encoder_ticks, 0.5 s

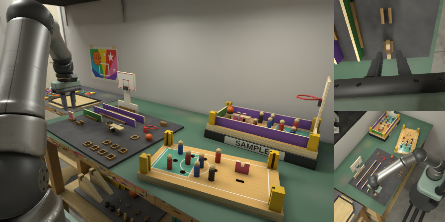R joints -49 36 5 77 -3 67 146, 407 476 929, 0 0 -100, -100 2 0, 26. Torso joints 427. Base. Camera -36 -403 1221, 76 56 -33, 60 -80 1
1488,2462,2105,2926,2012,2805,3704,26,427,0,0,2048

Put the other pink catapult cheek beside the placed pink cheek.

1487,2485,2099,2952,2013,2755,3712,26,427,0,0,2048
